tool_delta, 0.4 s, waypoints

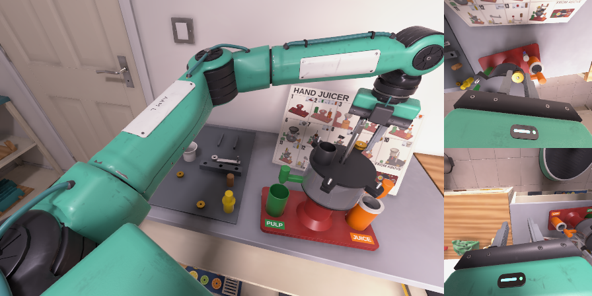R 603 204 81, 0 100 0, -99 0 11, 43. L 344 309 387, -1 100 0, 82 1 -57, 26. Base. Head 36 40. Camera 565, 0 64 76, 100 0 0

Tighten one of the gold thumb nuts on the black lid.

R500501500500500500500 L499498501500500573490 B500500500 E500500
